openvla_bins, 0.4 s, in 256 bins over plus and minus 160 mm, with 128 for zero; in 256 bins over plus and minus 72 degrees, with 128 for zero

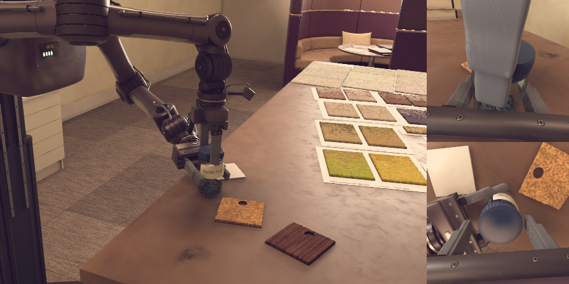R -10 23 1071, -5 93 36, 30 36 -88, 78. L -1 85 1080, 48 57 -67, -86 15 -49, 63. Camera 520, 5 -93 -37

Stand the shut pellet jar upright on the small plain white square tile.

127 112 119 128 130 122 182 129 125 129 128 128 128 120
